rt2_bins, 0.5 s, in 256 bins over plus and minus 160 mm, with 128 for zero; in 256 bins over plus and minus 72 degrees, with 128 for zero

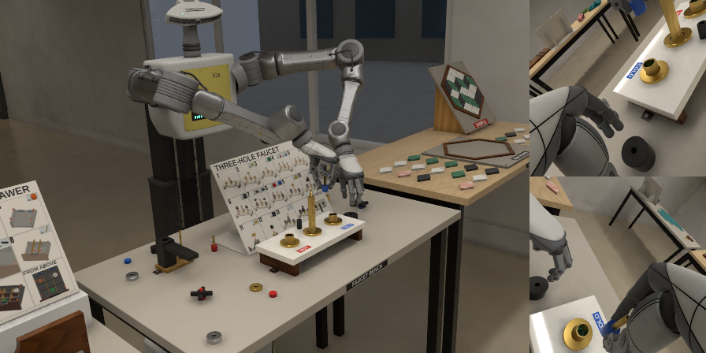R 650 38 192, -1 -1 -100, 79 62 -1, 6, tips 16 35 134, 17 65 136, 7 48 68, -11 47 61. L 598 213 85, 0 0 -100, -91 41 0, 61, tips 12 -12 134, 25 -90 135, 7 -90 135, -11 -43 71. Base. Camera 1692 -1121 717, -72 63 -30, 67 74 -6

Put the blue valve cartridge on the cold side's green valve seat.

0 133 149 79 128 128 125 255 128 128 129 128 128 128 128 128 128 128 128 128 128 128 128 128 128 128 105 128 128 128 128 128 128 128 128 128 128 128 128 128 128 128
